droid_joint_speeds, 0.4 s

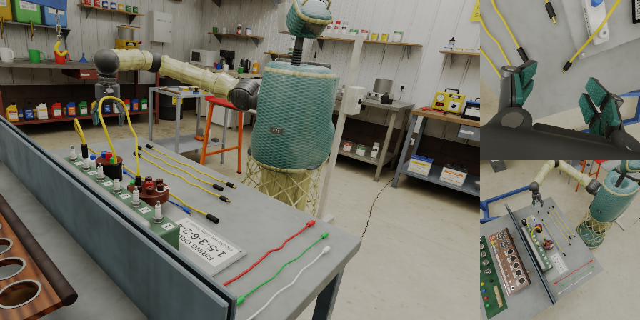R joints 154 78 31 108 -79 -91 -12, 608 -566 143, 1 0 -100, 58 -82 0, 81. Torso joints 531. Base. Camera 1486 366 467, -87 -36 -34, -41 91 11

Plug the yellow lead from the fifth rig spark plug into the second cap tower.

[0.07, 0.12, -0.04, 0.07, -0.07, -0.05, 0.26, 0.15, 0.000, 0.000, 0.000, 0.000]
